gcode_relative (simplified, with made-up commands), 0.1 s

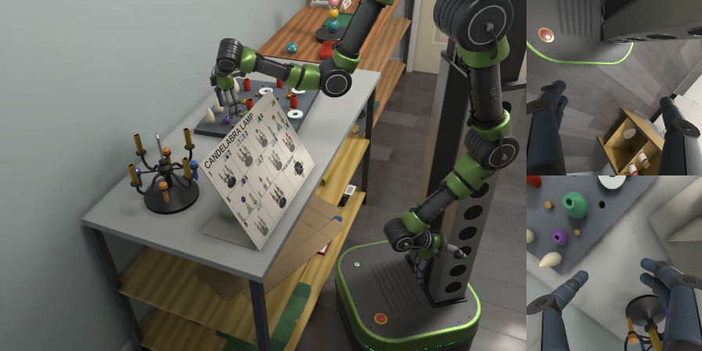R 578 -348 951, -1 1 -100, -36 93 1, 73, tips 0 -46 145, 12 44 146, -12 44 146. L 20 222 611, -39 0 -92, -92 0 39, 126, tips 0 75 145, 12 -74 147, -12 -74 147. Base. Camera 655 1126 1810, -9 -78 -62, -98 18 -7

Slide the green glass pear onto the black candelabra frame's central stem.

T1 G91 G1 X-11.4 Y-17.7 Z-8.7 A-0.1 B-0.2 C0.0 S73.6
